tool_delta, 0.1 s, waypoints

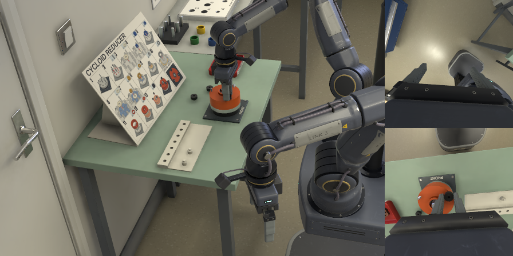R 17 1087 1586, 0 100 0, -32 0 -95, 23. L 69 986 928, 0 100 0, -19 0 98, 110. Base. Camera 1186, -6 61 79, 100 9 0

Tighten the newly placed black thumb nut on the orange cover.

R500500500500500554488 L500500500 B500500500
